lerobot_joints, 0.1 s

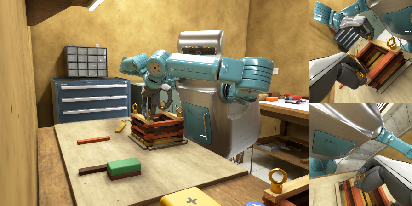R joints 125 24 -88 109 134 -67 -48, 372 7 143, 0 -1 -100, -63 77 -1, 10, tips 15 35 124, 21 59 125, 4 60 125. L joints 130 50 -99 101 132 -68 -48, 506 150 142, 1 0 -100, 8 100 0, 9, tips 16 -36 123, 22 -59 125, 4 -61 126. Torso joints 133. Base. Camera 878 891 338, -46 -87 -18, -89 46 1
{"right_j1.pos": 124.9, "right_j2.pos": 24.0, "right_j3.pos": -88.0, "right_j4.pos": 109.1, "right_j5.pos": 134.3, "right_j6.pos": -67.3, "right_j7.pos": -48.1, "right_grip.pos": 10, "right_thumb_x.pos": 15.0, "right_thumb_y.pos": 34.9, "right_thumb_z.pos": 123.6, "right_index_x.pos": 21.1, "right_index_y.pos": 59.3, "right_index_z.pos": 124.6, "right_middle_x.pos": 4.3, "right_middle_y.pos": 60.3, "right_middle_z.pos": 125.0, "left_j1.pos": 129.5, "left_j2.pos": 49.5, "left_j3.pos": -98.8, "left_j4.pos": 100.9, "left_j5.pos": 131.6, "left_j6.pos": -68.4, "left_j7.pos": -47.7, "left_grip.pos": 9, "left_thumb_x.pos": 15.7, "left_thumb_y.pos": -35.9, "left_thumb_z.pos": 123.3, "left_index_x.pos": 21.9, "left_index_y.pos": -59.1, "left_index_z.pos": 125.4, "left_middle_x.pos": 4.0, "left_middle_y.pos": -61.0, "left_middle_z.pos": 125.6, "t1.pos": 132.7, "forward.pos": 0.0, "left.pos": 0.0, "turn_left.pos": 0.0}

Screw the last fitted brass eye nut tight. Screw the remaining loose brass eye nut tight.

{"right_j1.pos": 132.5, "right_j2.pos": 29.4, "right_j3.pos": -94.1, "right_j4.pos": 118.7, "right_j5.pos": 127.7, "right_j6.pos": -52.8, "right_j7.pos": -25.3, "right_grip.pos": 0, "right_thumb_x.pos": 17.0, "right_thumb_y.pos": 45.4, "right_thumb_z.pos": 120.4, "right_index_x.pos": 20.4, "right_index_y.pos": 52.8, "right_index_z.pos": 122.5, "right_middle_x.pos": 4.4, "right_middle_y.pos": 54.9, "right_middle_z.pos": 123.0, "left_j1.pos": 125.6, "left_j2.pos": 42.8, "left_j3.pos": -95.7, "left_j4.pos": 90.3, "left_j5.pos": 137.6, "left_j6.pos": -82.5, "left_j7.pos": -68.9, "left_grip.pos": 0, "left_thumb_x.pos": 15.4, "left_thumb_y.pos": -45.0, "left_thumb_z.pos": 120.3, "left_index_x.pos": 21.0, "left_index_y.pos": -50.7, "left_index_z.pos": 122.7, "left_middle_x.pos": 4.6, "left_middle_y.pos": -55.6, "left_middle_z.pos": 123.7, "t1.pos": 132.9, "forward.pos": 0.0, "left.pos": -0.1, "turn_left.pos": 0.0}
